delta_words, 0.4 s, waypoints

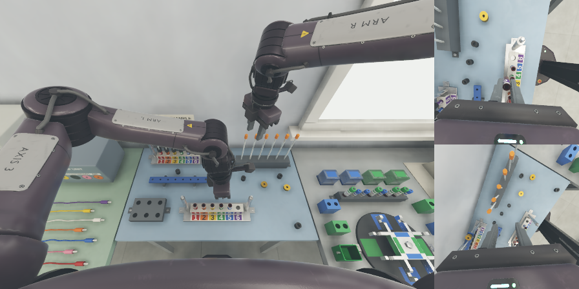R 124 425 383, -1 100 0, 50 0 -86, 38. L 28 588 245, 14 99 0, 0 0 -100, 15. Base. Head 0 52. Camera 1587, 0 79 61, 100 0 0

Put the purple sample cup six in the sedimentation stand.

R right 1 L right 55 down 39 near 20 tipaway 0 close 2 B500500500
